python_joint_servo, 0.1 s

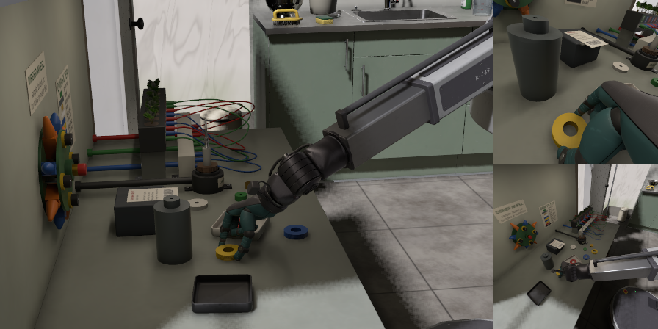R joints -24 72 202 -44 -54 118, 777 218 814, 38 22 -90, 45 -89 -3, 26, tips 15 14 122, 15 77 123, 7 33 70, -8 29 64, -17 31 56. Torso joints 705. Camera 907 1580 1486, -12 -94 -33, -99 13 -2
arm.servo_j([-0.424, 1.252, 0.202, -0.772, -0.949, 2.060])
arm.gripper.move(0.026)
arm.move_thumb(0.015, 0.014, 0.122)
arm.move_index(0.015, 0.077, 0.123)
arm.move_middle(0.007, 0.033, 0.070)
arm.move_ring(-0.008, 0.029, 0.064)
arm.move_little(-0.017, 0.031, 0.056)
torso.move(0.705)

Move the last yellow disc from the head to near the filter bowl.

arm.servo_j([-0.424, 1.249, 0.202, -0.772, -0.946, 2.060])
arm.move_thumb(0.015, 0.013, 0.122)
arm.move_index(0.015, 0.078, 0.123)
arm.move_ring(-0.009, 0.029, 0.064)
arm.move_little(-0.017, 0.031, 0.057)
